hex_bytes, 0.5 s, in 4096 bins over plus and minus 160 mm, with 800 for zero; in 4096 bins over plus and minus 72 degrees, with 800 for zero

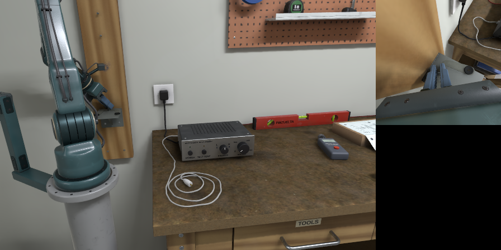R -319 269 1002, 42 77 49, 76 0 -66, 10. Camera 1271, -1 34 94, 100 3 0

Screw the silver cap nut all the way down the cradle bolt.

808802805992800610C63
